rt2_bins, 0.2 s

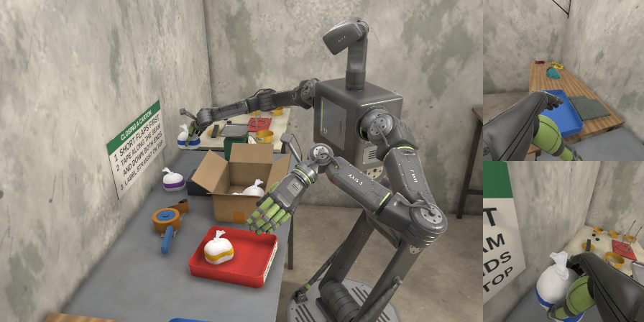R 478 -701 176, 44 -27 -86, -36 -93 11, 71, tips 14 0 126, 21 88 125, 4 86 125, -12 84 122, -28 83 109. L 499 301 367, 68 -31 -67, -52 -84 -14, 96, tips 15 12 123, 21 -106 124, 4 -106 125, -13 -107 122, -28 -104 102. Base. Camera 792 1128 959, -27 -85 -45, -94 33 -5

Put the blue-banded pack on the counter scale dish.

0 138 144 153 127 125 154 106 128 128 128 128 128 128 128 128 128 128 128 128 128 128 128 128 128 128 128 128 128 0 128 128 128 128 128 128 128 128 128 128 128 128 128 128 128 128 128 128
